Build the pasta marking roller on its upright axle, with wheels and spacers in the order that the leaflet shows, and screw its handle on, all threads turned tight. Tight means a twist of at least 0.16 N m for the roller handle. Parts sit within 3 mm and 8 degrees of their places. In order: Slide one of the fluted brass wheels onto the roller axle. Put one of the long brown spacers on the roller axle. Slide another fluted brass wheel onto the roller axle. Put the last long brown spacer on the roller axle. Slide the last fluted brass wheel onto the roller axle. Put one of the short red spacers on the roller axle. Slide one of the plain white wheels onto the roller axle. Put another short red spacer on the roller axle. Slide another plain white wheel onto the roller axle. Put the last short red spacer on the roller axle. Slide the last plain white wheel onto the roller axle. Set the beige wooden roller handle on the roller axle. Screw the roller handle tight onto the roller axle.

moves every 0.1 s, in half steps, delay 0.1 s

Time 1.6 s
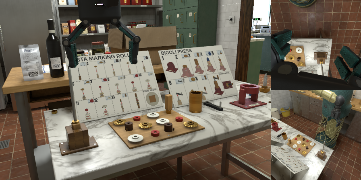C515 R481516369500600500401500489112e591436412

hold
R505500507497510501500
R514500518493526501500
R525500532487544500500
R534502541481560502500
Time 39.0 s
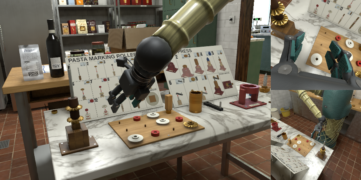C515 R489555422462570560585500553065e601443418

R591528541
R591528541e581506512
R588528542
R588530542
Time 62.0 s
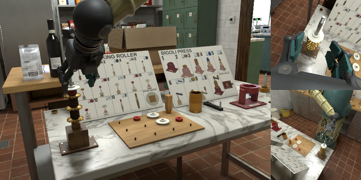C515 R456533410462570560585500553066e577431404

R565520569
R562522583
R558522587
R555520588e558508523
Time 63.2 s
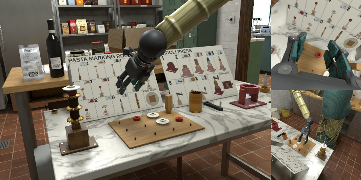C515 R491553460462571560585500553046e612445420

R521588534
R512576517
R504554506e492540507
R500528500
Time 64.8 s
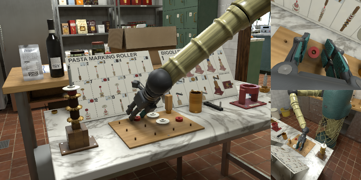C515 R496583469462571560585500553041e613469426

hold
R500500500
hold
hold
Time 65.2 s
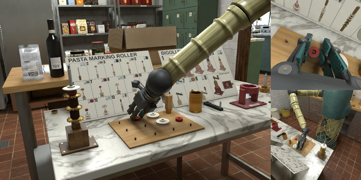C515 R496583468462571560585500553029e613469426

hold
R500488500500500500490
R500470500
R494452495
R485442484
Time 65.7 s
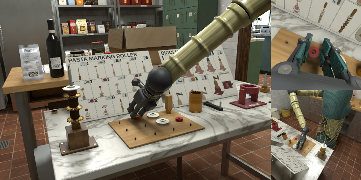C515 R496580469462571560585500553029e613466426

R473432474
R461424466e471438482
R453416460
R453416455
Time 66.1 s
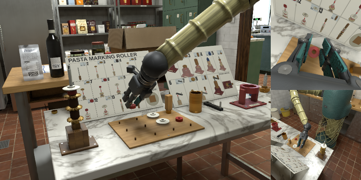C515 R490566463462571560585501553029e610455423

R453416455
R452418457
R450418456
R449418454
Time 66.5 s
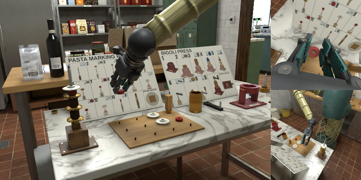C515 R480547454462571560585500553029e604442418

R451418454
R451420454
R449420454
R445420452e462454464
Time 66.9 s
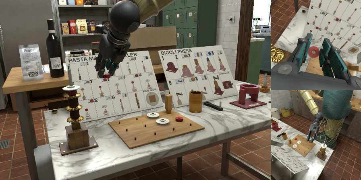C515 R469529444463571560585500553029e597431411

R444426449
R443432448
R444450449
R445476452
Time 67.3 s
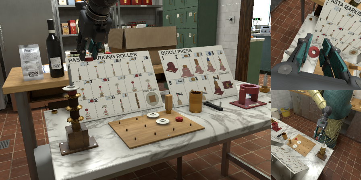C515 R457513433463571560585500553029e588422404

R452502457
R462518464
R475518477
R491508491
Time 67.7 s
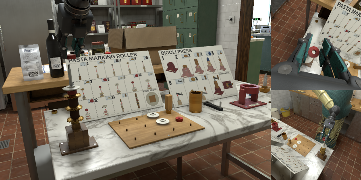C515 R447512423463571560585500553029e578423399

R499500497
hold
hold
R501510498
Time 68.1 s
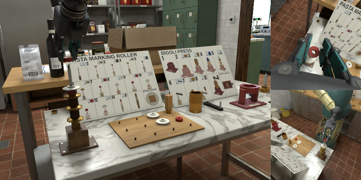C515 R446513422462571560585500553029e577423399

R501520498
R501526498
R500530500
R500544500
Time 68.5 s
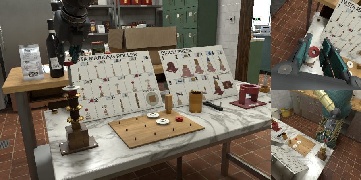C515 R446516422462571560585500553029e576425400

R500558500
R500558500
R501550498
R501530498
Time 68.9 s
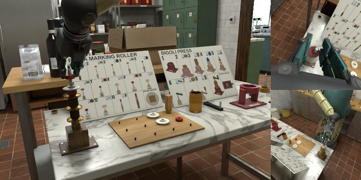C515 R445528422462571560585500553029e573431401

R500510500500500500513
hold
hold
hold
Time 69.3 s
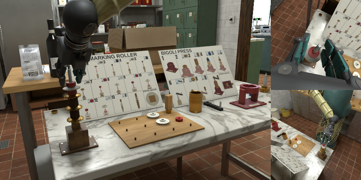C515 R446532422462571560585500553042e572433402

R503498495500500500523
R516492476e506478492
R527484457e511468490
R535486450
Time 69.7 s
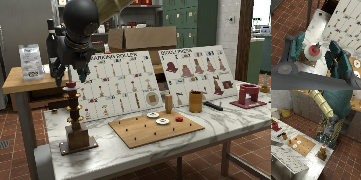C515 R447531420462571560585500553065e573431401

R541496455
R558510486
R575520518
R587528541
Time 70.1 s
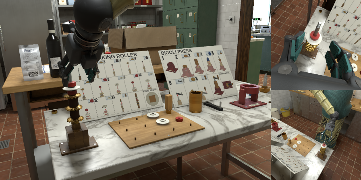C515 R456530412462570560585500553065e578426401

R588532553
R587534559
R584534560e573508528
R583532562
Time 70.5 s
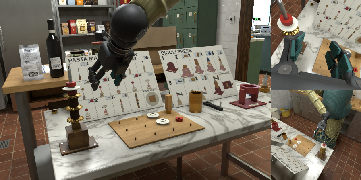C515 R476537422462571560585500553065e594427409

R583532564
R582534566
R580538565
R579544562
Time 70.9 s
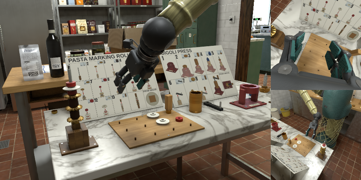C515 R494544436462571560585500553065e611431415

R575548560e563528517
R574554558
R570562553
R560574546
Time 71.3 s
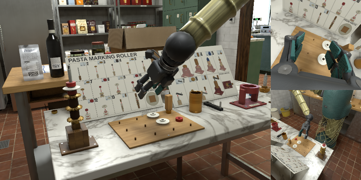C515 R511555450462571560585500553065e626438419

R548582538
R527572522
R512556508
R504530502
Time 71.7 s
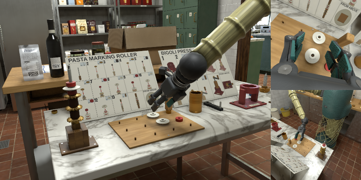C515 R521571458462571559585501553065e634451424

hold
hold
hold
R499516502
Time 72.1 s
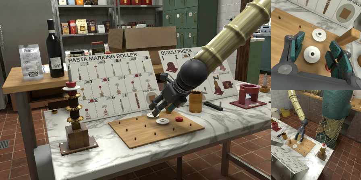C515 R522575458462571560585500553065e634455425

R499534502e490524506
R500540500
R500534500
R500522500
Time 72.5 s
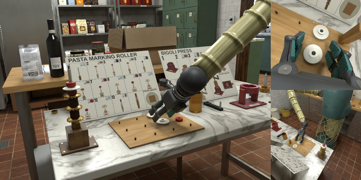C515 R521582459462571560585500553065e633459426

R500506500
hold
R501500498500500500480
R500500500
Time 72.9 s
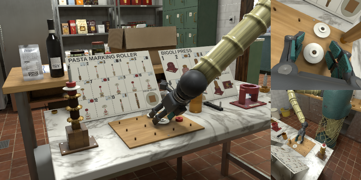C515 R521583459462571560585500553065e633462426

hold
hold
R500496500
R500480500
R496462498500500500490
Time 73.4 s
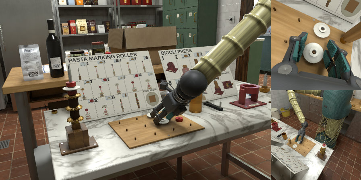C515 R521583459462571560585500553052e633462426

R486448493
R469440485
R451432477
R440428472e445438480
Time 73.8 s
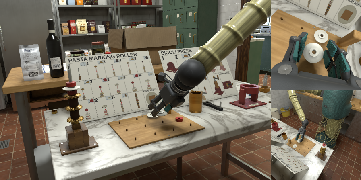C515 R518573457462571560585501553052e632454424

R435424469e442436477
R433424468
R433426468
R431426467
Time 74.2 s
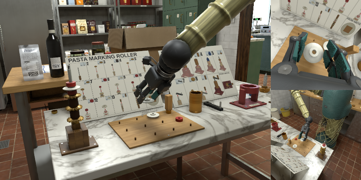C515 R505557451462571560585500553052e620440420

R431428467
R431426467
R431426467
R431428467
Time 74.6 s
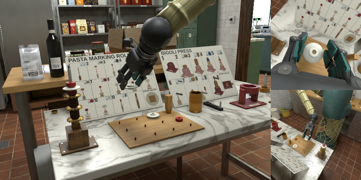C515 R490541443463571560585500553052e609430414

R430428466
R430430466
R428430466e448464464
R428432466
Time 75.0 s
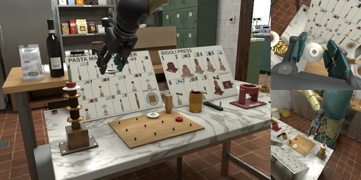C515 R474525436463571560585500553052e599421407

R425438462
R424446464
R430470466
R435492469
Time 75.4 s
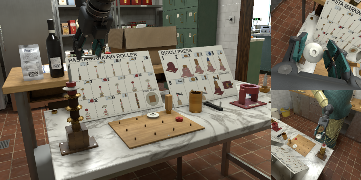C515 R458511428463571560585500553052e587416399

R446510474
R460518481
R480514491
hold
